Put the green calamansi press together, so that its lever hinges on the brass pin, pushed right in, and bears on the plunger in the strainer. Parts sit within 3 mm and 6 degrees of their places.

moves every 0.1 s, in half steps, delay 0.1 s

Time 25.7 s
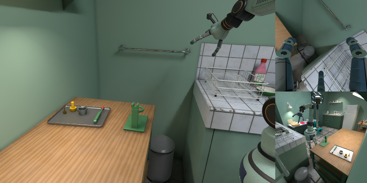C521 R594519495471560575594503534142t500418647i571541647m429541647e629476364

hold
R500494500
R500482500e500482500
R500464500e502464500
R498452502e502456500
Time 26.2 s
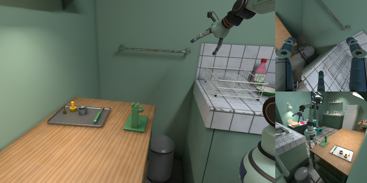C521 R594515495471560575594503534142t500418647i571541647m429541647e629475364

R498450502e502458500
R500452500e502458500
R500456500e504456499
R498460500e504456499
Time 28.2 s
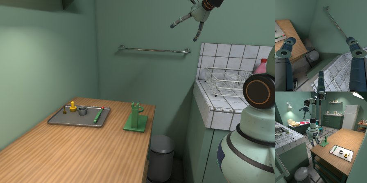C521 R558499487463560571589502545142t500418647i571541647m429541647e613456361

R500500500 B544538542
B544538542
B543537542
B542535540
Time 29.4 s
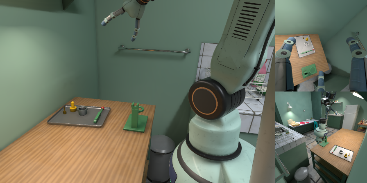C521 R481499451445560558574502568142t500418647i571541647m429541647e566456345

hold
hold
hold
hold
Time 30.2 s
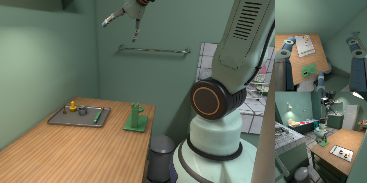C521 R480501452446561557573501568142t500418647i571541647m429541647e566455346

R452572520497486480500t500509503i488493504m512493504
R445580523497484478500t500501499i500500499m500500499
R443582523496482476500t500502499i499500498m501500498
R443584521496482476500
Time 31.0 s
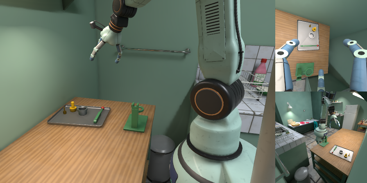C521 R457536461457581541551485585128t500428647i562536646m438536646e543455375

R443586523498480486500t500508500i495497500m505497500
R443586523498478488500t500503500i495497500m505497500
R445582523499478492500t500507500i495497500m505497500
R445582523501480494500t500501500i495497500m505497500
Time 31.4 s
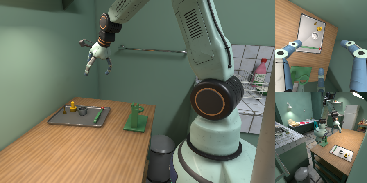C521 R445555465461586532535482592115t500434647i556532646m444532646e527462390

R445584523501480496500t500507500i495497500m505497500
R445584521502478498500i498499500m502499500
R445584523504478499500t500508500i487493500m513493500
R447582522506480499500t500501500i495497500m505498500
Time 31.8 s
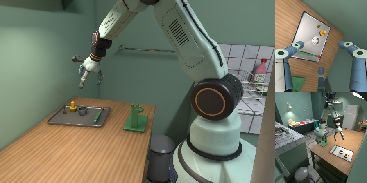C521 R432574470459587527519480596103t500441647i552530646m448530646e514472402

R445584523504480501500t500506500i495497500m505497500
R445582521504480501500i492495500m508495500
R450578520507480503500t500515499i480488497m520488497
R466562513505484503500t500501500i500501500m500499500
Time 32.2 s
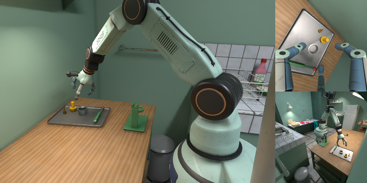C521 R420592474457587523504477597083t500447647i542524647m458524647e502487411

R483544509502490502500t500502500i502501500m498501500
R495520505502494502500t500496500i511506501m489506501
hold
hold
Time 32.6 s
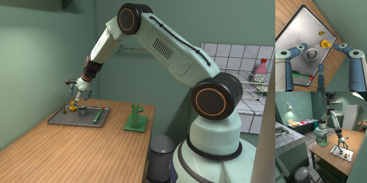C521 R417600476454586521497475597081t500450647i542524646m459524646e498495415

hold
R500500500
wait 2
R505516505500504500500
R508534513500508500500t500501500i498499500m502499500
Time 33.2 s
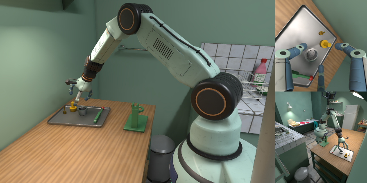C521 R417600476454586521497475597085t500449646i544525646m456525646e498495415

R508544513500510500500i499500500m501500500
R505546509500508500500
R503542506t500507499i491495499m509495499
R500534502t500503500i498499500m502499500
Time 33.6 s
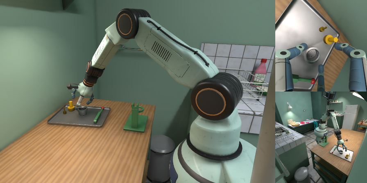C521 R418608478455586524503475597084t500450646i543525646m457525646e496500418

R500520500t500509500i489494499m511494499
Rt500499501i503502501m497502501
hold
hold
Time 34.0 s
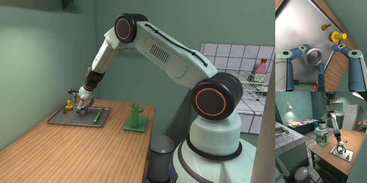C521 R418613478455586524504475597068t500457646i536521646m464521646e495503419

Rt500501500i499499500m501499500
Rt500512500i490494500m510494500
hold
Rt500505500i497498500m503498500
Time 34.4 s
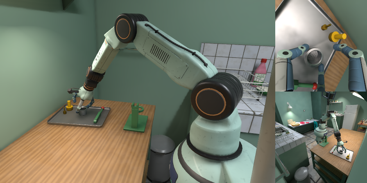C521 R418613478455586524504475597071t500456647i538522647m462522647e495503419

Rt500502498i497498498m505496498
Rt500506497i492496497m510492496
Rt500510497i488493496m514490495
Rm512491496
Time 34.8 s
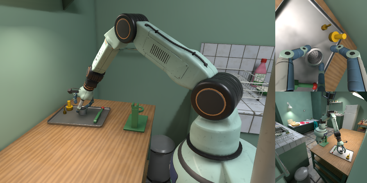C521 R418613478455586524504475597060t500460646i531518646m467521646e495503419

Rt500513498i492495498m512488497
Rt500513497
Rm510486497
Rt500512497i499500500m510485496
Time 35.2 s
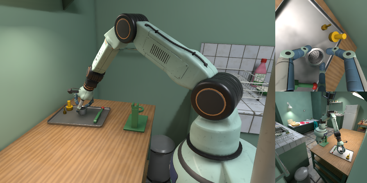C521 R418613478455586524504475597050t500462646i520511643m469522646e495503419

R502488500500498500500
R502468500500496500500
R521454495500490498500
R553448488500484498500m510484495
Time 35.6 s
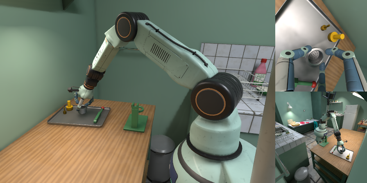C521 R419610478455586524502475597049t500462646i519511643m469522646e496501418

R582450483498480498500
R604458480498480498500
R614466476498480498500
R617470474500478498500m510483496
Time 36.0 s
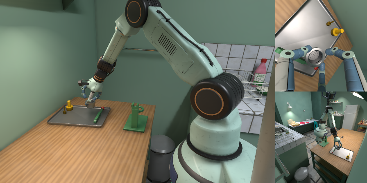C521 R435600475453587517489475596049t500462646i519511643m469522646e506487416

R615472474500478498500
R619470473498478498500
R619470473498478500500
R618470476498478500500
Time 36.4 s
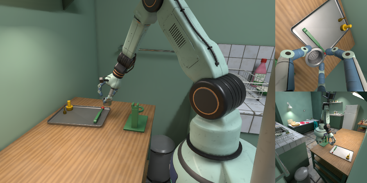C521 R460593470452587510474475593050t500462646i519511643m467521647e520475413

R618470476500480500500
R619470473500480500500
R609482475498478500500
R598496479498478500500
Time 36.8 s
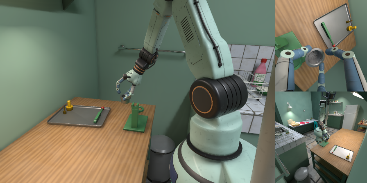C521 R486587464450586502460474588050t500462646i519511643m467521647e534467409

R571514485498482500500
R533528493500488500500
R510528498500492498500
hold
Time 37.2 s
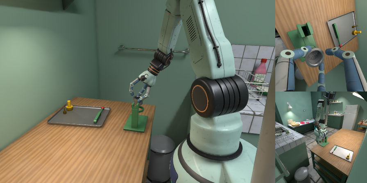C521 R501589461449586496449474582050t500462646i519511643m467521647e540466411

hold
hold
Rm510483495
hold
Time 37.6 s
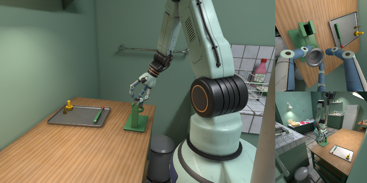C521 R501590461450586495448475581050t500462646i519511643m467521647e539467413

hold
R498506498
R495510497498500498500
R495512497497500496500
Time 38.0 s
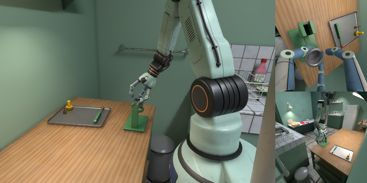C521 R501591461450586495448475581050t500462646i519511643m466520647e539468413

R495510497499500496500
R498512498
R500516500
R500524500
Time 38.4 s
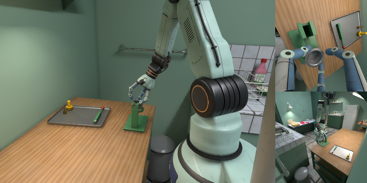C521 R500594460452587494447477582050t500462646i519511643m466520647e538469414

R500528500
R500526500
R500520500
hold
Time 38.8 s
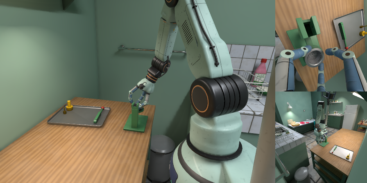C521 R500599460452587494447477582050t500462646i519511643m466520647e537471418

hold
hold
Rt500506499m506493498
Rt500501500m501500500
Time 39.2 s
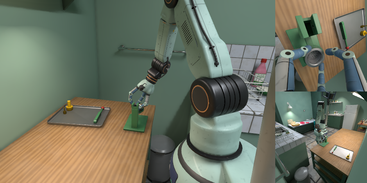C521 R500600460452587494447476582050t500462646i519511643m467520646e537472419

Rt500498500i502501500m498501500
R500502500t500496499i504502500m496501500
Rt500491499i515509502m490503500
Rt500491500i517510503m488504501
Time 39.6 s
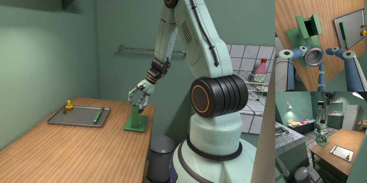C521 R500600460452587494447476582055t500458646i521512643m467522646e537472419

Rt500496501i515509503m487504501
Rt500501501i509505502m497501501
Ri505503501m502499500
Rm504498500
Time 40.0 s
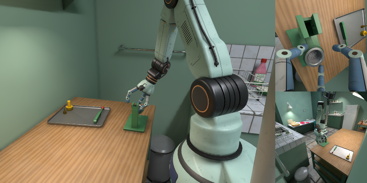C521 R500600460452587494447477582078t500453647i538522646m456525647e537472419

hold
Ri501500500
hold
R500492500
R500474500502504498500
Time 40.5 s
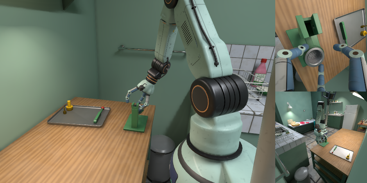C521 R500600460452587494447477582077t500454647i540523646m459524647e537472419

R492456501504510497500m501499500
R476440504505516495500
R449446512507520493500t500502500i497498500m503498500
R417476523509522495500t500507499i492496499m508496499
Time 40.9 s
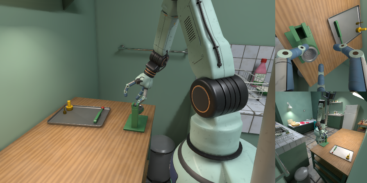C521 R497590461454589501454475585076t500454647i540523646m460523647e537467410

R393502531509522495500t500502499i499499500m502499499
R388512534510522496500t500506499i494497499m506497499
R386512532510522498500t500503500i499499500m502499500
R387514530510522498500t500504500i495497500m505497500
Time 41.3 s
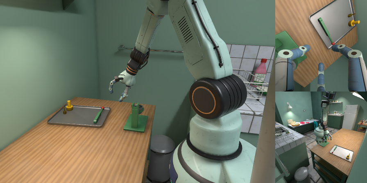C521 R474590468458590515468471590065t500459646i534520646m465520646e528468407

R388514532508522499500t500503501i498499501m502499501
R386514532506522501500t500503500i496498500m504498500
R386514534505520505500t500504500i498499500m502499500
R388514534503520508500i496497499m505497499
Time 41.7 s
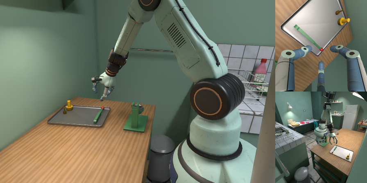C521 R449592474462589525483466593056t500463646i531518646m469518646e515476410

R386514534501522508500t500504500i498498500m503498500
R386516534499520508500i496498499m504498499
R390516533498518510500t500504501i497499501m502499501
R390516533496520513500t500502500i497499500m503498500
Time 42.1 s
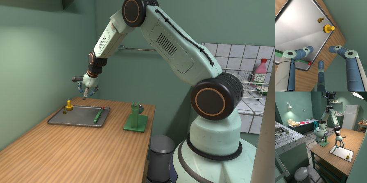C521 R424595481461587531499466594048t500467646i528516646m473516646e502489413

R392516533496518513500t500506498i493496498m507496498
R400516532496516513500t500502500i499499500m501499500
R423518524496514513500t500505499i496497499m504497499
R458526515495510509500t500500501i500500501m500500501
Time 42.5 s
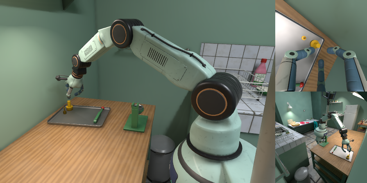C521 R402598487458585532514471595039t500472646i523514645m477513645e491507418

R483524507497506507500t500504499i494497499m506496499
Rt500499501i502501501m498501501
R500504502
hold
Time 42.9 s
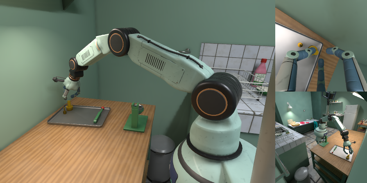C521 R398601489456584532519473595034t500474646i522512646m479512646e488515419

hold
hold
hold
R502514498t500503499i498499499m503499499
R504528497t500506498i493496498m507496498
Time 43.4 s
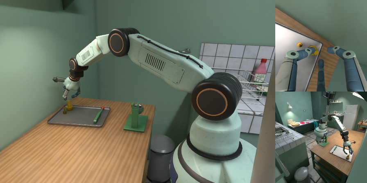C521 R398601489456584532519473594039t500473647i524514646m476514646e488515419

R502536500t500501500i499500500m501500500
R500536500t500503499i496498499m504498499
R500536500t500501501i499499501m501500501
R500530500t500501500i498499500m502499500
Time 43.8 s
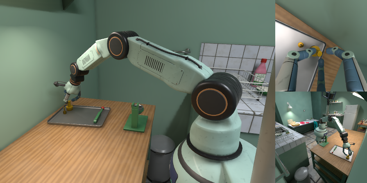C521 R398608489456584532519473595032t500476646i521512645m480512646e487519420

R500518500t500505499i494496498m507496498
Rt500501500i500500501m500499500
Rt500504499i496498499m505497499
Rt500500501i500500501m500500501
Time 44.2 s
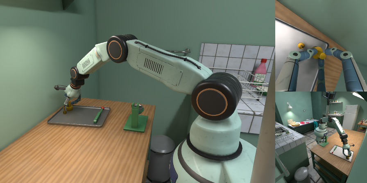C521 R398613489456584532519473595023t500480645i517510645m484509645e487522421

Rt500503501i497499501m502499501
Rt500503501m500500501
Rt500503499i496498499m504498499
Rt500507497i490494496m510494496
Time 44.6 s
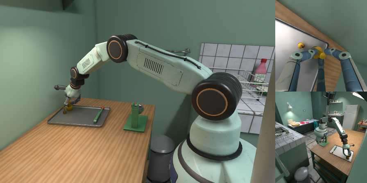C521 R398613489456584532519473595019t500482646i516509646m485509646e487521421

Rt500508496i489493494m511493494
Rm510494495
Ri491496495
hold
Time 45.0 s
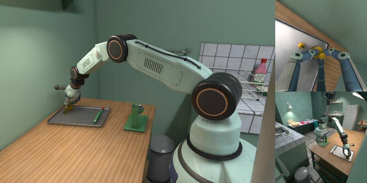C521 R398612489456584532519473595015t500484646i513507645m487507645e487521421

Rt500508497m510494495
R500498500t500508496i491495495
R500482500500498498500
R504460499500496498500t500508496m511493494
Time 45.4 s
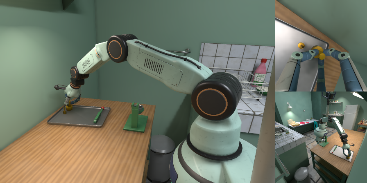C521 R398612489456584532518473595014t500484645i513507645m487507645e487521421

R523438494500494498500
R547428487499490496500
R578440480497488496500
R601464474497490496500
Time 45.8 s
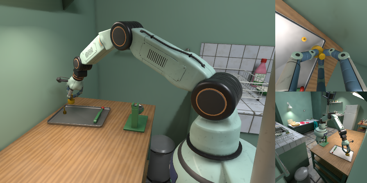C521 R405599487456585530512473595014t500484645i513507645m487507645e491509419

R612478468497490494500
R614482468497488494500
R614484468497488494500
R612486468497490494500
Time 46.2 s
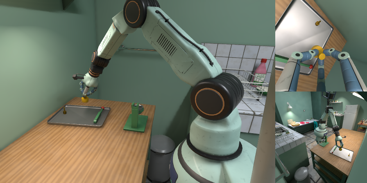C521 R429594480456586525504474596014t500484645i513507645m487507645e503490415

R614486468497490496500
R615484470497490496500i492496496m511492493
R613484470497490496500
R614486468497488496500
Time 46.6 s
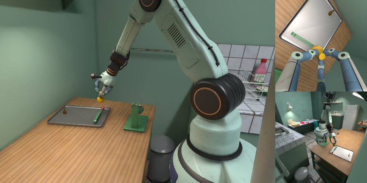C521 R454590474456587521496474597014t500484645i513507645m487507645e516476411

R612486468497488494500
R614484468497488494500
R612484468497490496500
R613486470497490496500
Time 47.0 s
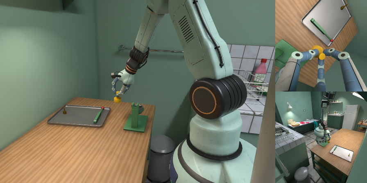C521 R479587467457589517487476596014t500484645i513507645m487507645e528467406

R609486471495490497500
R599490473495490497500
R570504479497492496500
R537516490500494498500
